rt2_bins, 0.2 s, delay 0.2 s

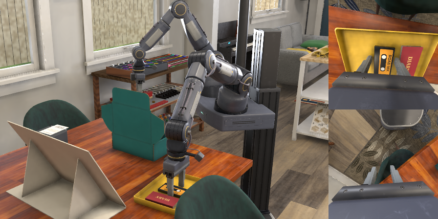R 459 -216 146, 0 0 -100, -6 100 0, 40. L 421 619 23, 0 0 -100, 67 74 0, 66. Base. Camera 679 1842 734, -16 -94 -31, -99 17 0

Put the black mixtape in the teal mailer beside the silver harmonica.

0 128 128 128 128 128 128 162 128 128 128 128 128 128 141 128 128 128
